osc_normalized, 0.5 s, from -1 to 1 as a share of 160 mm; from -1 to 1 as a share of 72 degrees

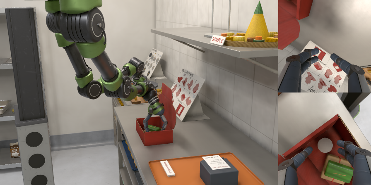R 508 112 925, -16 -18 -97, -75 66 0, 64, tips 0 -41 145, 12 39 147, -12 42 146. L 615 420 1031, 52 -11 -84, -27 92 -29, 30, tips 0 24 145, 12 -23 147, -12 -23 146. Base. Camera -153 -1305 1571, 36 89 -27, 92 -38 -3

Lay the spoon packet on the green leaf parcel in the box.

[-0.002, -0.005, 0.097, 0.000, 0.000, 0.000, -0.01, 0.000, 0.000, 0.000, 0.000, 0.000, 0.000, 0.000, 0.000, 0.000, 0.000, 0.000, 0.000, 0.000, 0.000, 0.000, 0.53, 0.000, 0.000, 0.000, 0.000, 0.000, 0.000, 0.000, 0.000, 0.000, 0.000, 0.000, 0.000]
